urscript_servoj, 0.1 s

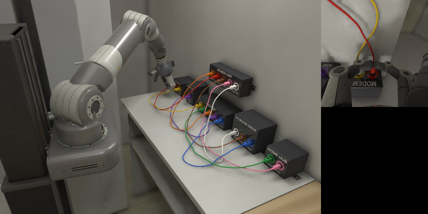R joints -50 61 15 59 -47 61 -44, 522 625 40, 26 8 -96, -18 98 3, 0, tips 0 -14 158, 30 126 155, 0 8 160, -30 125 157. Torso joints 703. Camera 122 -699 648, 22 85 -47, 97 -25 0
servoj([-0.8648, 1.0729, 0.2680, 1.0259, -0.8116, 1.0563, -0.7657])
rq_move(255)
set_thumb([0.000, -0.014, 0.158])
set_index([0.030, 0.126, 0.155])
set_middle([0.000, 0.008, 0.160])
set_ring([-0.030, 0.125, 0.157])
set_torso([0.703])

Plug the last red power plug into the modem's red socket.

servoj([-0.8572, 1.0928, 0.2680, 0.9829, -0.8131, 1.0722, -0.7947])
set_thumb([0.000, -0.012, 0.157])
set_middle([0.000, 0.003, 0.157])
set_ring([-0.030, 0.127, 0.154])
